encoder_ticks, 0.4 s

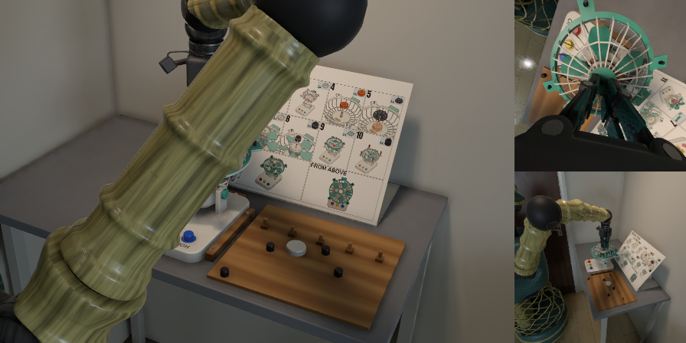R joints 160 34 29 110 -41 -72 122, 640 -239 1025, 0 0 -100, 100 8 0, 15. Torso joints 430. Camera -397 -619 1543, 84 22 -49, 28 -96 4
3866,2432,2376,3299,1578,1232,3439,15,430

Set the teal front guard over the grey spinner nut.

3877,2437,2375,3293,1582,1216,3431,15,429
